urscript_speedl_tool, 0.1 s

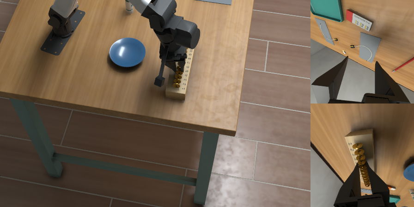R 50 1232 849, 27 95 17, -96 24 17, 21. L 172 1179 1537, 26 84 -48, 30 40 87, 75. Camera 1292, -1 86 51, 100 2 0

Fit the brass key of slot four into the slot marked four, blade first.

speedl(in_tool([0.000, 0.000, 0.000, 0.00, 0.00, 0.00]), a=5) # right
rq_move(188) # right
speedl(in_tool([0.000, 0.000, 0.000, 0.00, 0.00, 0.00]), a=5) # left
rq_move(0) # left
